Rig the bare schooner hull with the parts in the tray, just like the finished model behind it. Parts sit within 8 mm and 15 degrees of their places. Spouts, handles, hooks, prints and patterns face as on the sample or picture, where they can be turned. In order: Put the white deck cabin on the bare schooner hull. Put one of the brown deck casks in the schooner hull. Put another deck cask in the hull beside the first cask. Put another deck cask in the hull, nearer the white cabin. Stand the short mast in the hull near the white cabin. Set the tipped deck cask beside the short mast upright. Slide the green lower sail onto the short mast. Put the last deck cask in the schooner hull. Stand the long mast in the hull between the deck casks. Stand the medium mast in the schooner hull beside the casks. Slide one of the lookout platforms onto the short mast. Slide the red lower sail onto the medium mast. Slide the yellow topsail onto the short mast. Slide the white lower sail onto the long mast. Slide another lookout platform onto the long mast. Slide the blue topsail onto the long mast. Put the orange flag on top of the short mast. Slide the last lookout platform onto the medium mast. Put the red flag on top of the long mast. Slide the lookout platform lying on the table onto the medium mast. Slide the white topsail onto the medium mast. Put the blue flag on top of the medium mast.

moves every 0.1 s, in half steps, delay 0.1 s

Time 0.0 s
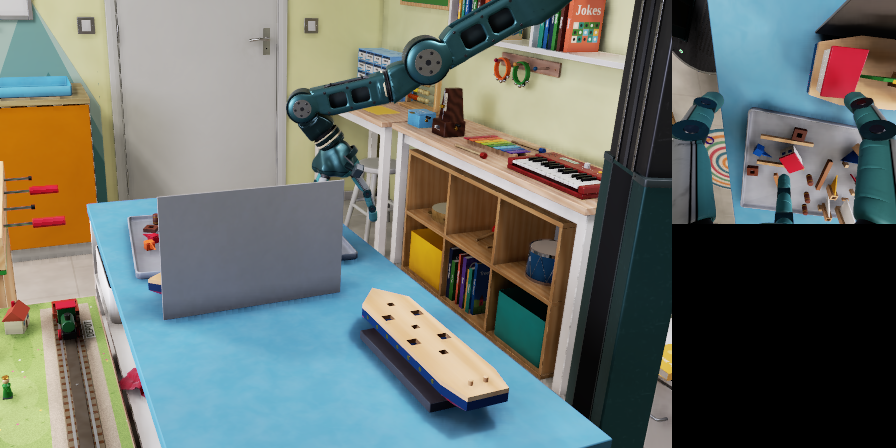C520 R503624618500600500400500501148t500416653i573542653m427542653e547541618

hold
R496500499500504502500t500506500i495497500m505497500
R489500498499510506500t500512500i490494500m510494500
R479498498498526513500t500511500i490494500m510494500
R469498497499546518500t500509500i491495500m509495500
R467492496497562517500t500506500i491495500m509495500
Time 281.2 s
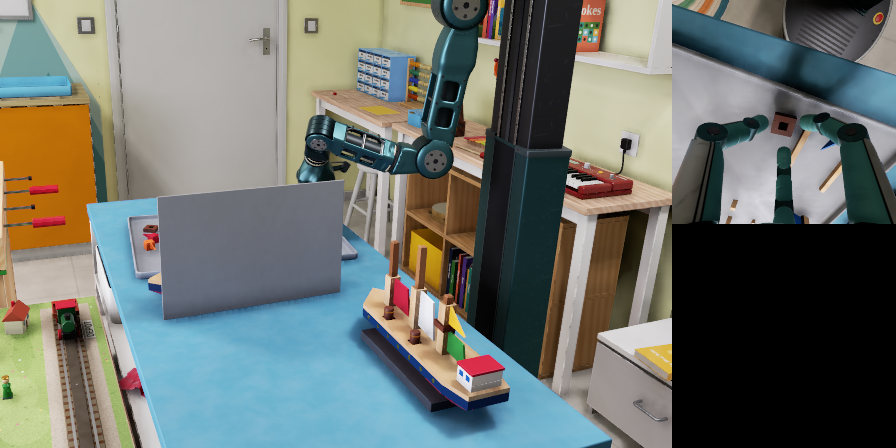C520 R492645670499600500514500401043t500470652i526515653m474515653e559601659

hold
R502514500
R504524499498498498500
R504526499
R502518500
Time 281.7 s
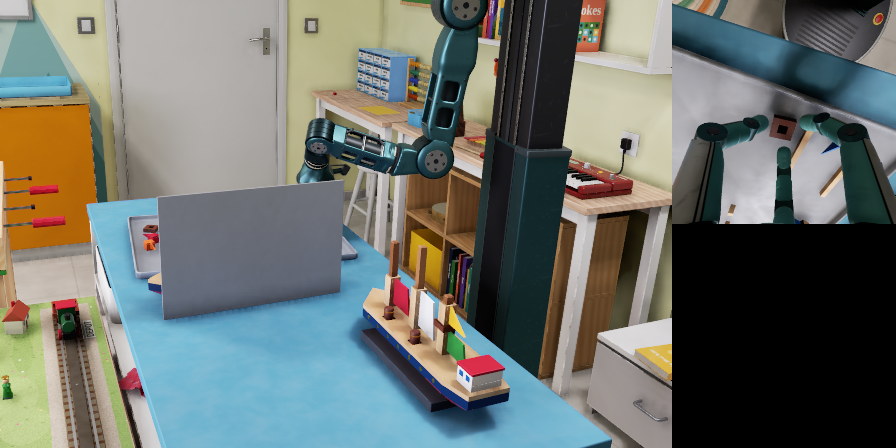C520 R492648670500600500515500401043t500470652i526515653m474515653e560601659

hold
hold
Rt500502500i497499500m502499500
Rt500504500i496497500m504498500
Rt500504500
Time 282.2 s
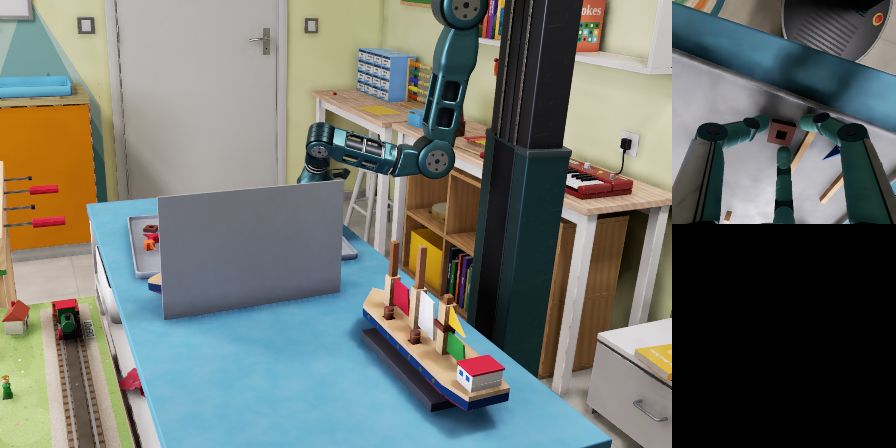C520 R493650669500600499515499401042t500471652i525515652m475515652e560601659

Rt500504500i496498500m504498500
Rt500504500i496498500m504498500
Rt500504500i496498500m504498500
Rt500502499i497498498m503498498
Rt500506497i491495496m508495496
R498504500t500510496i486492494m513493494
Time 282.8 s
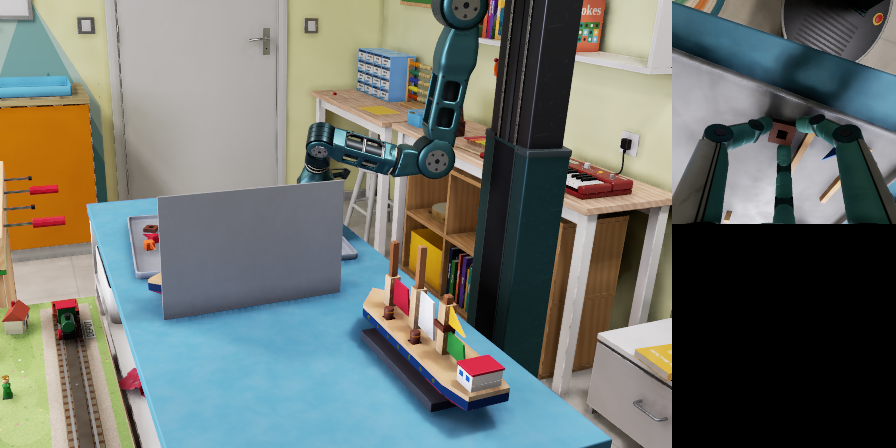C520 R493650670500600499515499401032t500476652i521512652m479512652e560601659

Rt500510496i486492494m513493494
R500500500
R500488500
R499470496500498500500
R502444479500492502500
R509428458500484502500
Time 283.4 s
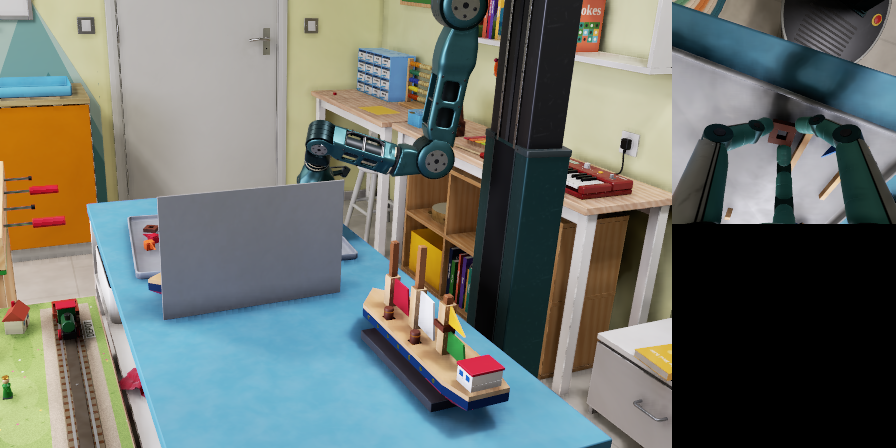C520 R492647669500600499515499401031t500477652i521512652m480512652e560601659

R511422437500474502500
R507426424501468504500
R494430422501464508500
R485434426502464512500
R478434425503464516500
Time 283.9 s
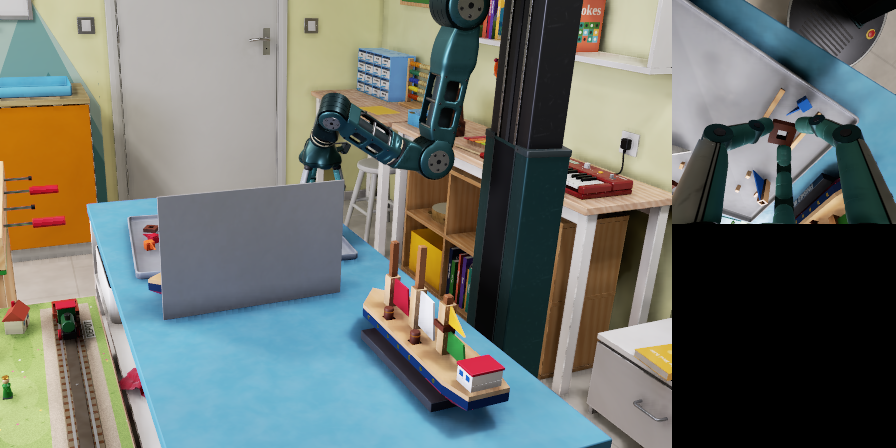C520 R494629654496600500537502407031t500477652i521512652m480512652e558601657

R482434422505464515500
R483432416505462517500
R486430413505464515500
R490430410505466515500
R493430408505466515500
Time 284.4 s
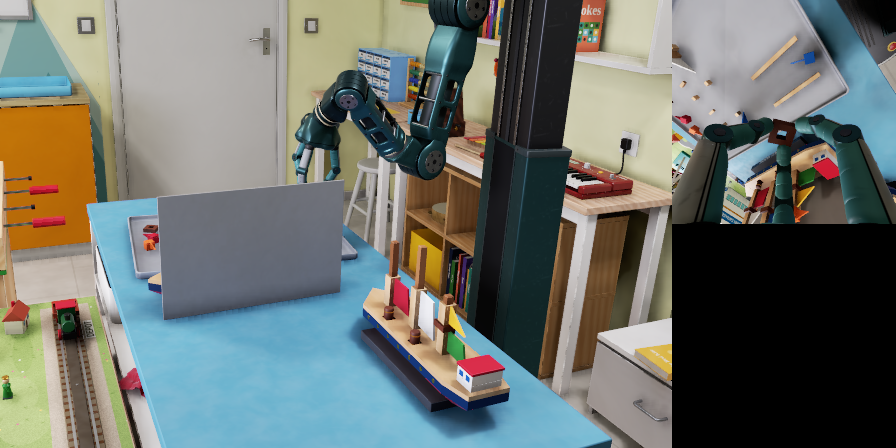C520 R488611633482598502564513425031t500477652i521512652m480512652e551599648

R499434405504468513500
R505436404504470511500
R512440400503472508500
R518446399503472506500
R522452396501472504500
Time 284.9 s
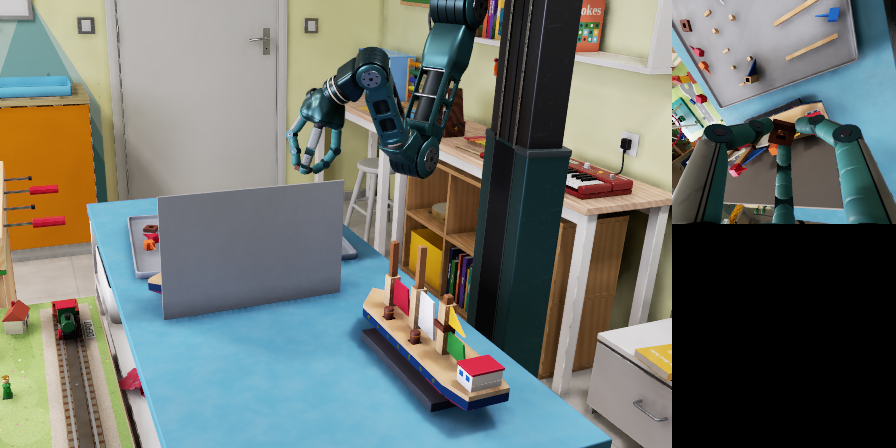C520 R488594608471596499580524446031t500477652i521512652m480512652e546594632

R526458396501474504500
R532464395500474500500
R538470394500474498500
R542474395497476496500
R544480396497476494500
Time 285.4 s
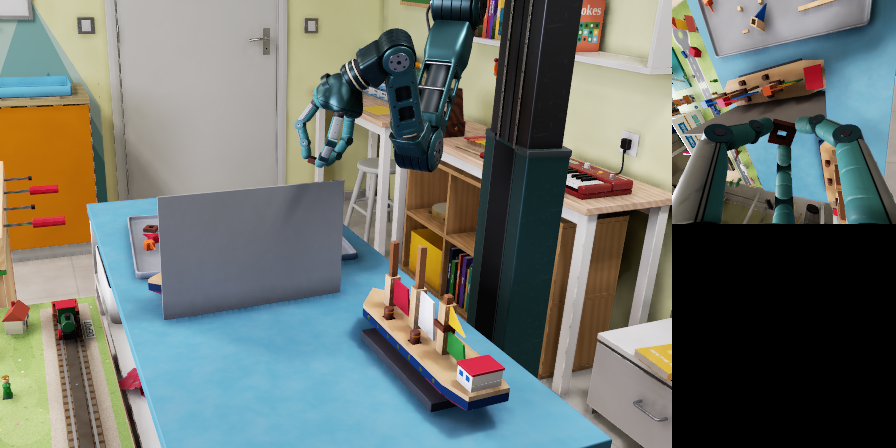C520 R496583581470595494590527467031t500477652i521512652m480512652e546585615

R549484400499476492500
R555488399500478490500
R561494402500480488500
R564498405501480486500
R569500408503480485500
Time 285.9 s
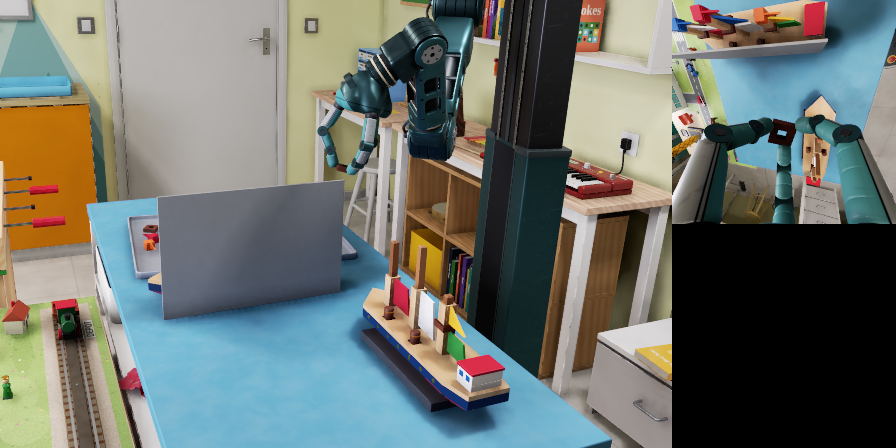C520 R511580552480597489597518487031t500477652i521512652m480512652e552574599

R573502412505480483500
R576506417509482482500
R578506423513484481500
R571508432513486483500
R560512440510488488500
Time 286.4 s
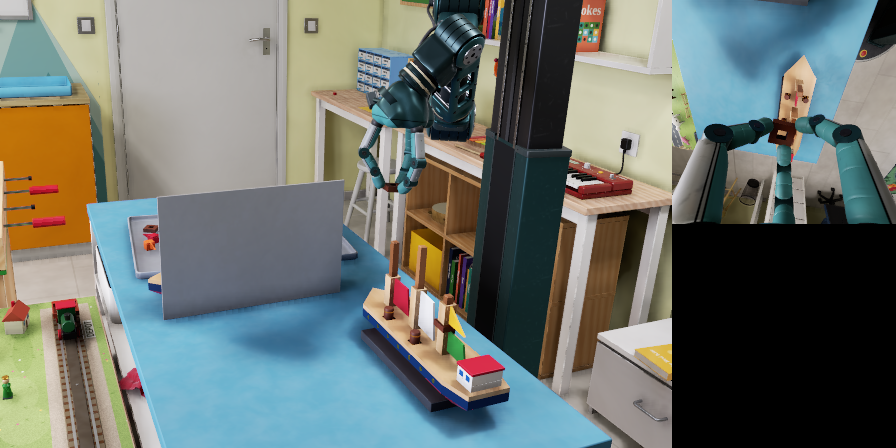C520 R529581532495600494600505502031t500477652i521512652m480512652e557562589

R539520454505490493500m513494495
R521526468501492496500m513494495
R507520484m513494495
Rm513494495
R498500500m513494495
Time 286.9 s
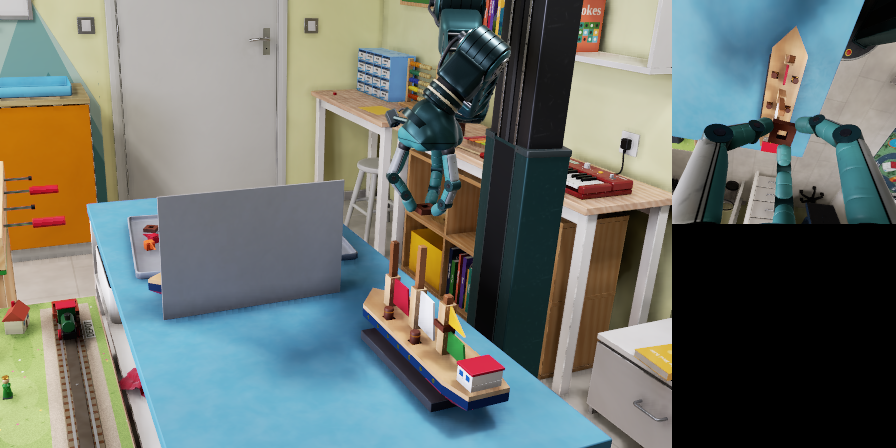C520 R539586521502600500599498510031t500477652i521512652m480512652e561554584

Rm513494495
Rm513494494
Rm513494494
R500508500500500502500m513494494
R500524500498500502500m513495494
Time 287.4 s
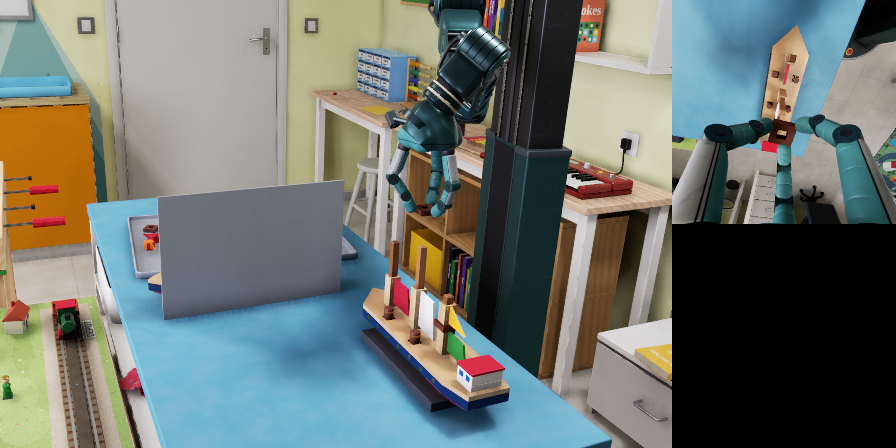C520 R538586521502600499599499510031t500477652i521512652m480512652e561554584

R500538500498502502500m513495494
R500542500498502502500m512495495
R500542500498502502500m512495495
R502542500m513495495
R500534500m513495495
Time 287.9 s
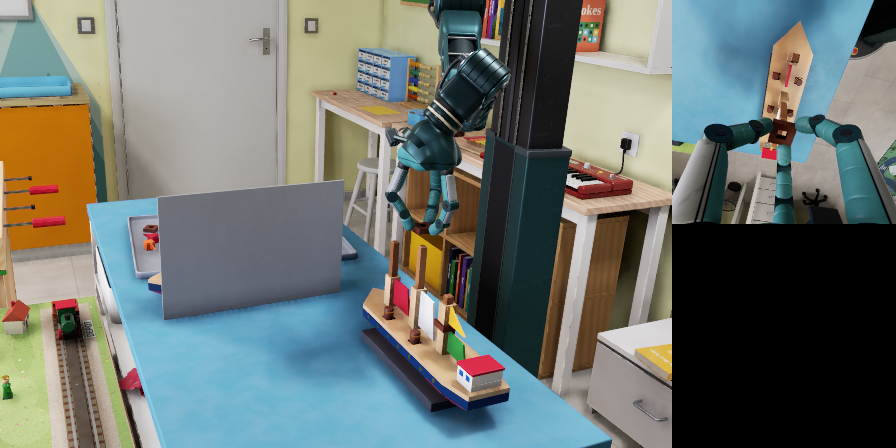C520 R538594521499600498600501509031t500477652i521512652m480512652e562558586

R500524500m513495495
R500514500m513495494
R500512500m513495494
R500508500m513495494
Rm513495495
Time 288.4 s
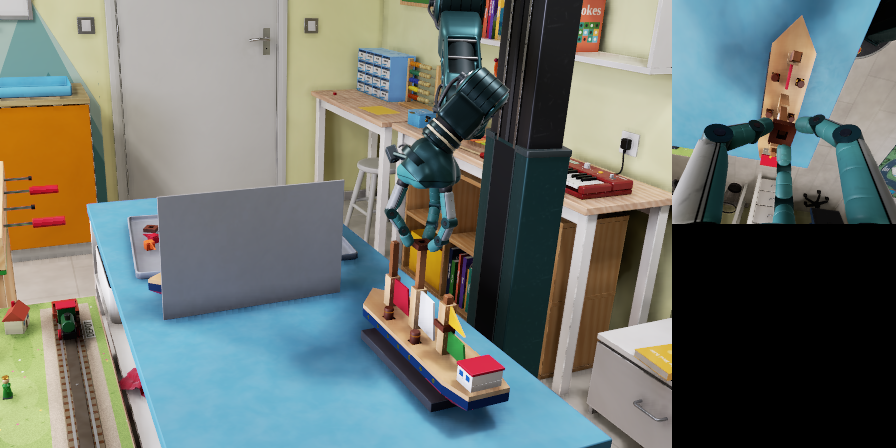C520 R538601521499600498600501509031t500477652i521512652m480512652e562560587

Rm513495495
Rm513495495
Rm513495494
R500516500m513495494
R500544500m513495494
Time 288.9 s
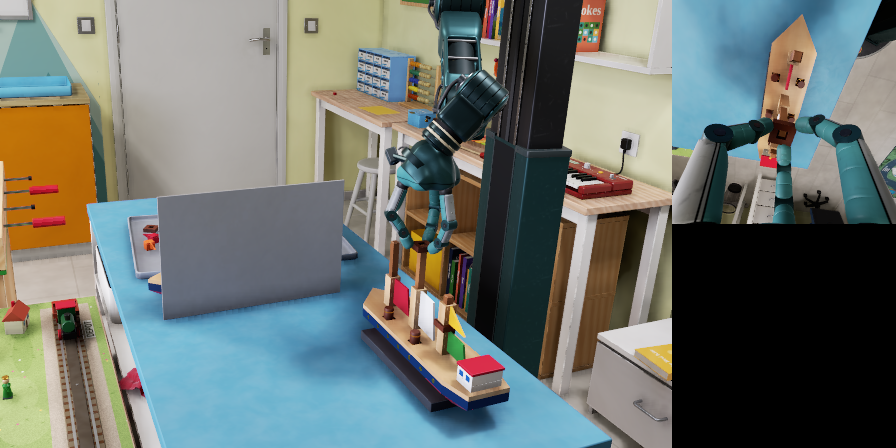C520 R538601521499600498600501509031t500477652i521512652m480512652e562561587

R500568500m513495495
R500574500m513495495
R500560500m513495495
R500538500m513495495
R500518500m513495494
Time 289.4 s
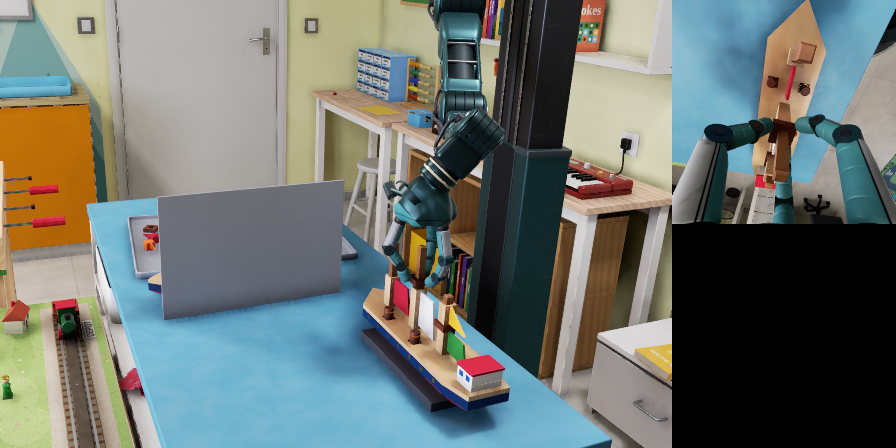C520 R538617521499600498600501509031t500477652i521512652m480512652e562563589

Rm513495494
Rm513495494
Rm513495495
Rm513495495
Rt500504498i493496497m507498497
Rt500499500i499500500m501500500
Ri501500500m499500500
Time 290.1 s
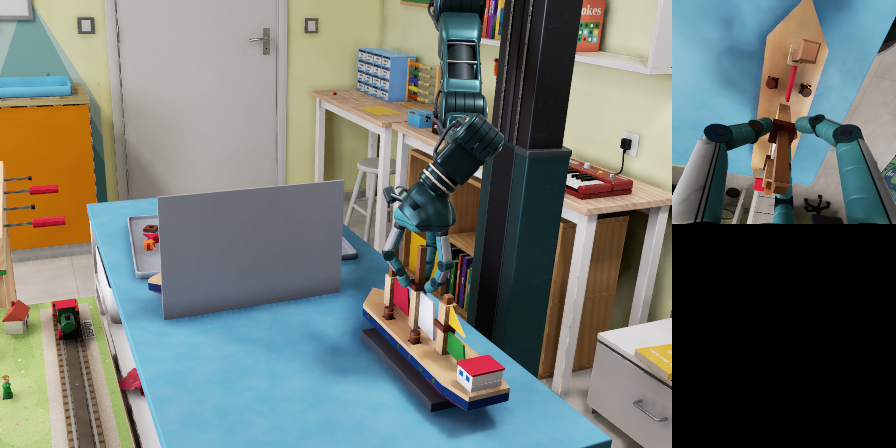C520 R538618521499600498600501509032t500476652i521512652m479512652e562564589

Rt500499500i501501500m499501500
Rt500498500i502501500m498501500
Rt500497500i502501500m498501500
Ri502501500
Rt500498500i502501500m498501500
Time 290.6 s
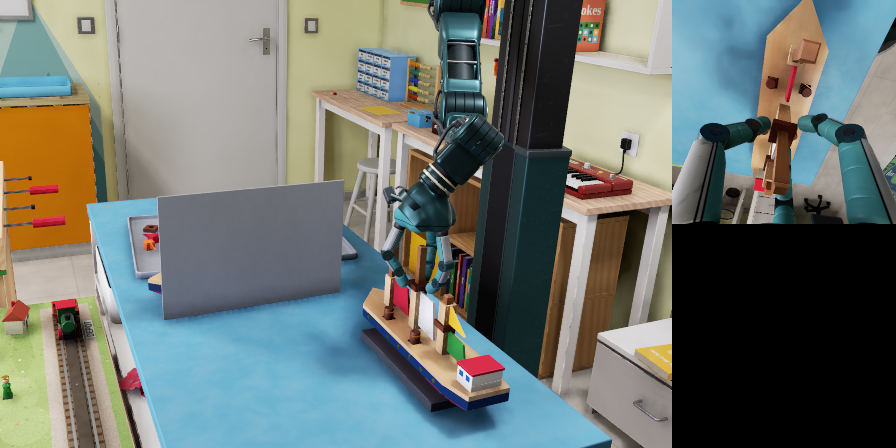C520 R538618521499600498600501509039t500472652i524514652m477514652e562564589

Rt500498500m498501500
Rm498501500
R500492500
R500478500
R500452500
R500426500
R497412507
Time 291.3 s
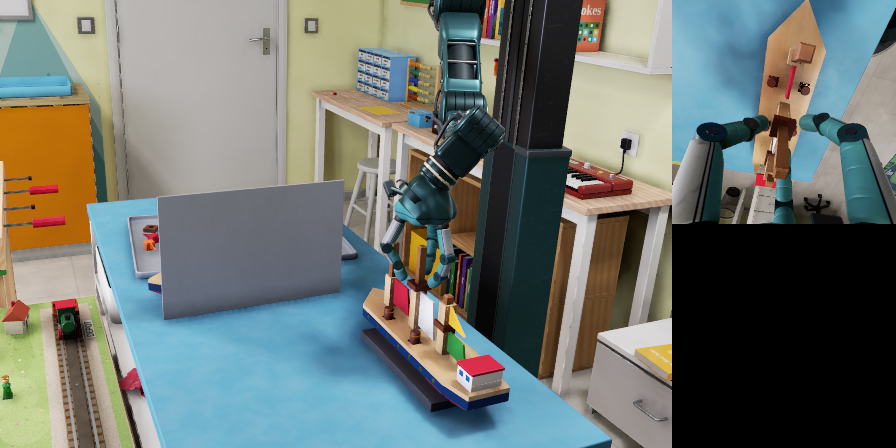C520 R538613521499600498600501509043t500470652i526515652m474515652e562563589

R493412518500504500500
R484426537500508500500
R476452559500510500500
R466474571498510502500
R454480573495510505500
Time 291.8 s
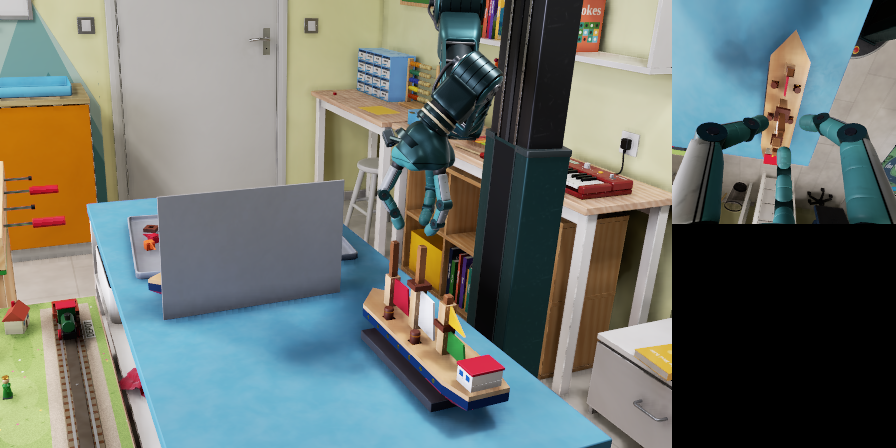C520 R536594528499600497600501505043t500470652i526515652m474515652e560564590

R444476573492508510500
R432474575490508514500
R429474578491508518500
R430476584493510518500
R432478587497512515500
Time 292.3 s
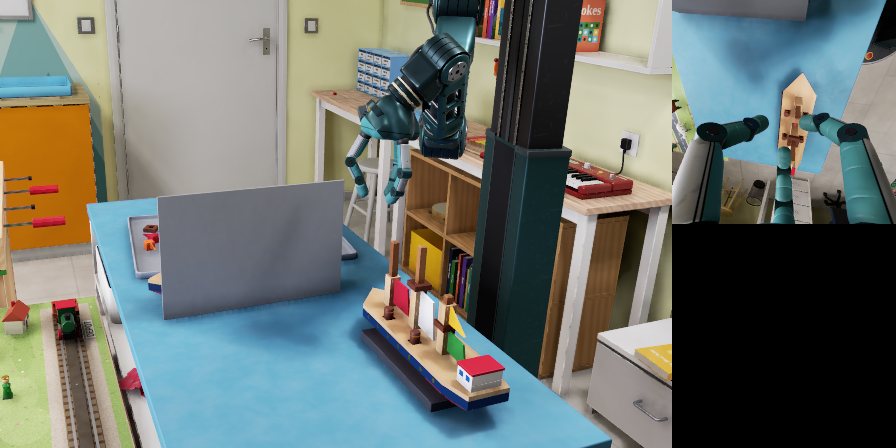C520 R520588547489599490599511496043t500470652i526515652m474515652e555576601

R433482591499514514500
R435486593500514512500
R436492595502516510500
R438498595503518506500
R438504595503518504500
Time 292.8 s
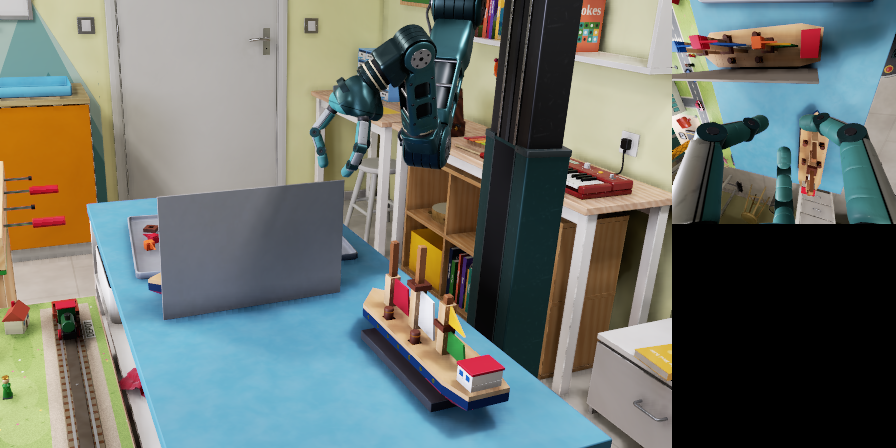C520 R503583571477597489596522484043t500470652i526515652m474515652e549584612

R437512593504520499500
R437522591503520495500
R437534589503522491500
R436544585502526487500
R439552576501528482500
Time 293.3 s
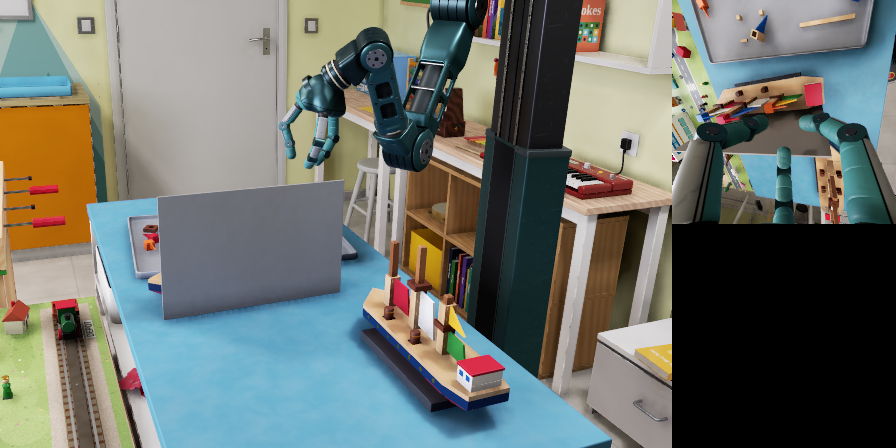C520 R487588595477597495593520468043t500470652i526515652m474515652e540588623

R441560566500530480500
R445564557500532478500
R447566546500532478500
R438564540501530484500
R423564534501526492500
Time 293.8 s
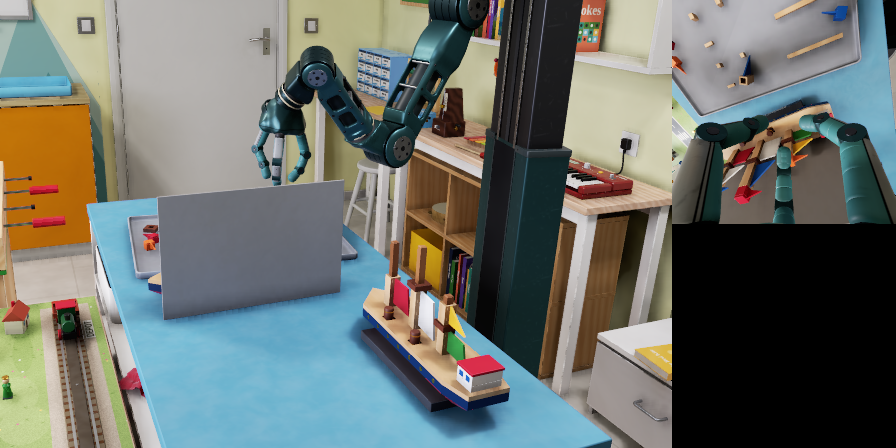C520 R473603611496600499583503444043t500470652i526515652m474515652e531588632

R416564531500524498500
R419564527500522500500
R429566523500518502500
R440572519500516502500
R457570512500512502500
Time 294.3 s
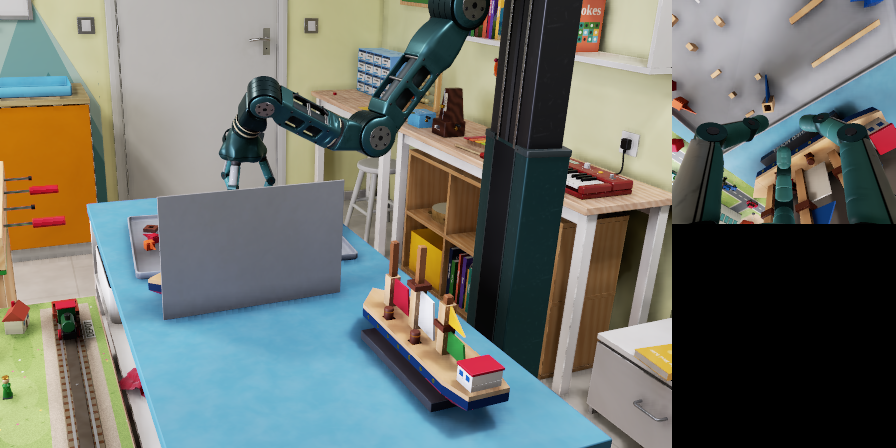C520 R453620619501600500569499428043t500470652i526515652m474515652e521583636

R477558506500508502500
R492540501
hold
R500504498
hold
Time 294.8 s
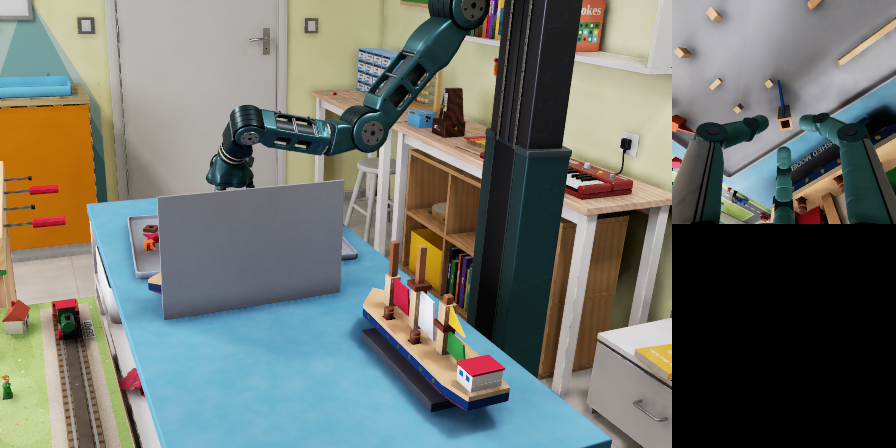C520 R447633621501600500565500424043t500470652i526515652m474515652e518581636

R500500500
hold
R500502500t500501500i498499500m502499500
R502514500t500504500i496498500m504498500
R502526500i496498500
R502536502t500504501i497498500m503498500
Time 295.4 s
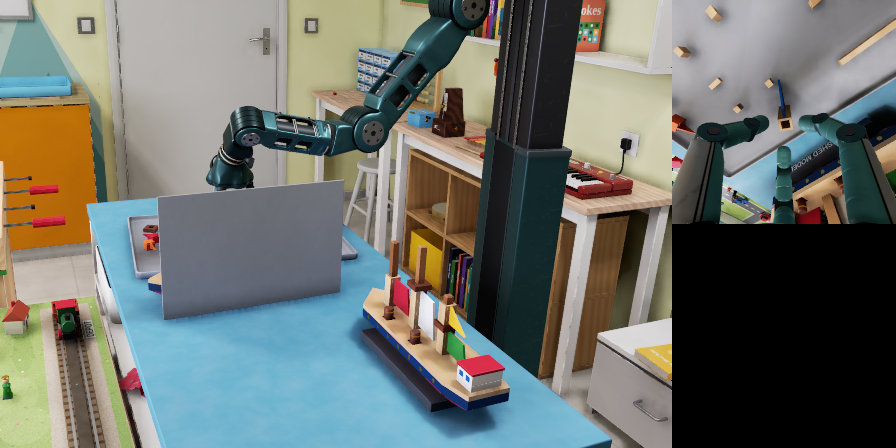C520 R447634621500600500565500424039t500472652i524514652m476514652e518581636

R500536500t500501500i497499499m502499499
R500528500t500505498i493496497m507496497
R500516500t500502500i498499500m502499500
R500508500t500505498i495497498m505497498
Rt500507497i491495496m508495496
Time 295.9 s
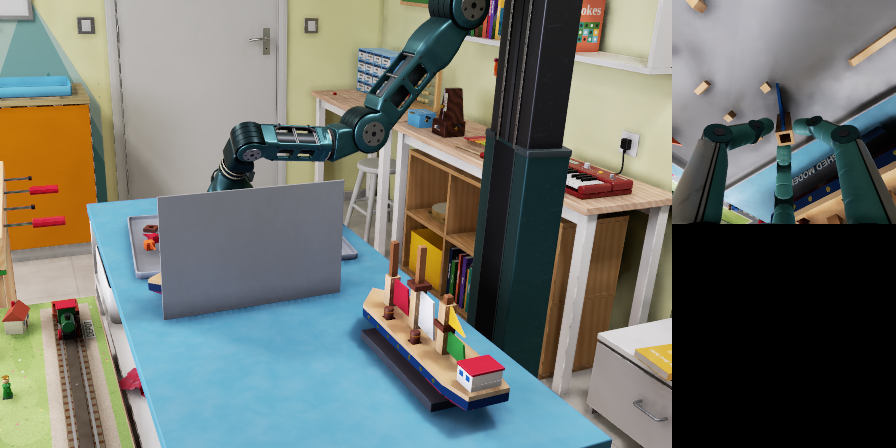C520 R448642621500600500565500424026t500478651i518510651m482510651e518582636

Rt500498501i503502501m497502501
Ri506503503m495503503
Rt500495502i507504503m494503503
Rt500498501i503502501m498501501
Rt500504500i496498500m504498500
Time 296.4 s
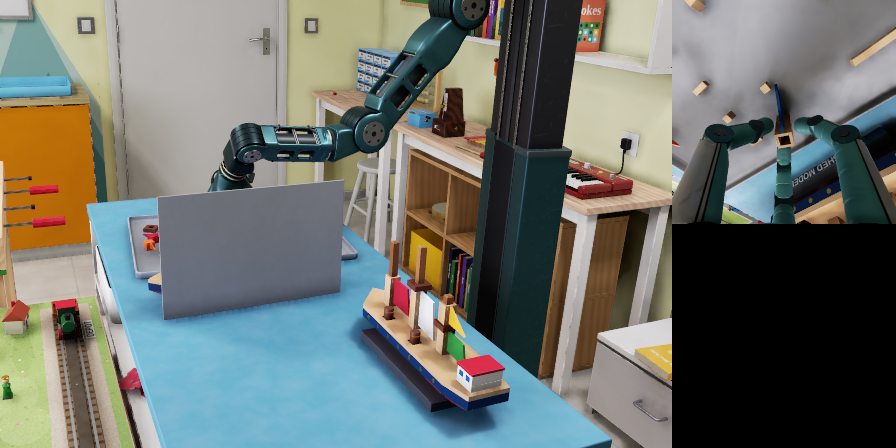C520 R448642621500600500565500424031t500476652i521512653m480512652e518582636

hold
Rt500505500i495497500m504497500
Rt500505500i495497500m504498500
Rt500505500i495497500m504497500
Rt500502499i497498498m503498498
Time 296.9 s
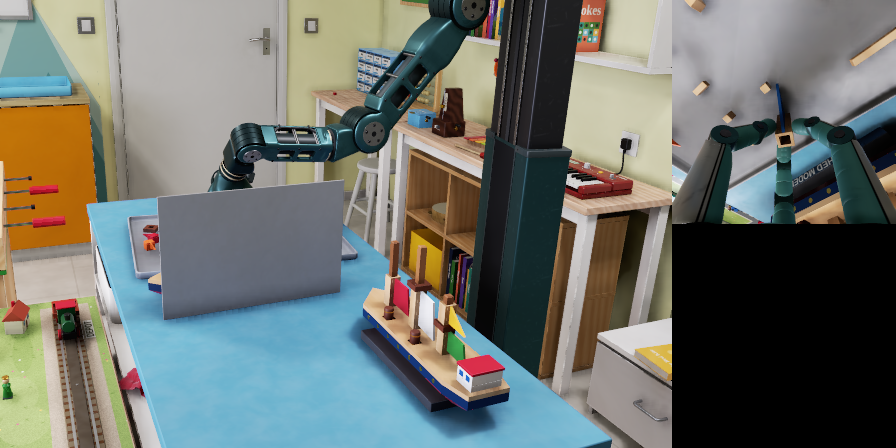C520 R448642621500600500565500424022t500481653i517510653m483510653e518582636

Rt500506497i492495495m508495495
Rt500510494i487492492m513492492
R500498500t500511495
R500492500
R500476500
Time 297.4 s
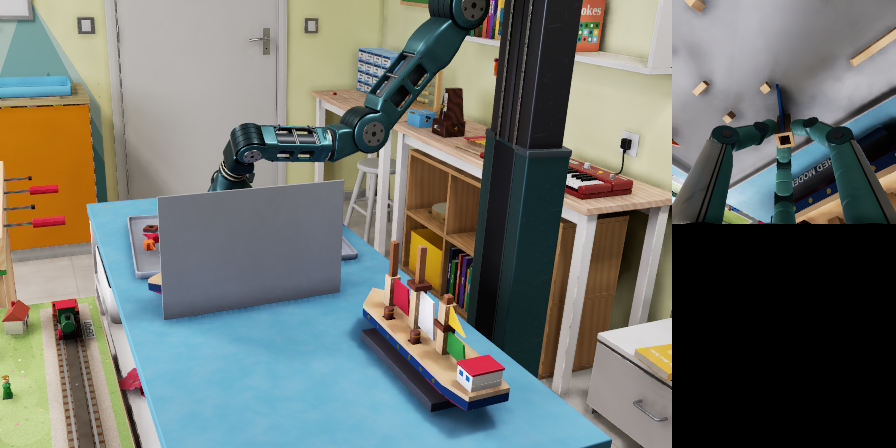C520 R448642621500600500565500424019t500482652i515509652m485509652e518582636

R500456500t500510495
R500428498498502500500
R501402492
R493390471487512506500
R483398440470526514500
